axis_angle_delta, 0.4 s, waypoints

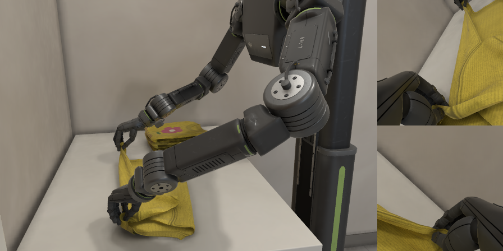R 538 -160 63, 31 0 -95, 95 1 31, 0, tips 14 40 101, 18 49 106, 4 46 105, -10 41 103, -23 42 92. L 519 238 26, 12 -13 -98, -66 73 -18, 0, tips 9 -42 100, 18 -46 105, 3 -51 106, -11 -42 102, -23 -43 92. Base. Camera 482 984 464, -15 -95 -28, -99 16 -2

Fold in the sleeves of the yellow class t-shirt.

right position: 0.2 0.0 0.5; rotation: 0.08 -1.00 -0.01 2.0; thumb: 0.4 2.7 -1.8; index: -0.3 -2.5 -1.2; middle: 0.0 -0.9 -0.5; ring: 0.0 0.0 0.0; little: 0.0 0.0 0.0
left position: 0.5 0.1 -0.1; rotation: 0.74 -0.59 0.32 0.1; thumb: 0.9 -2.4 -1.5; index: -0.1 2.0 -1.0; middle: 0.1 1.4 -0.7; ring: 0.0 0.0 -0.1; little: 0.0 0.0 0.0
base: 0.0 0.0 0.0
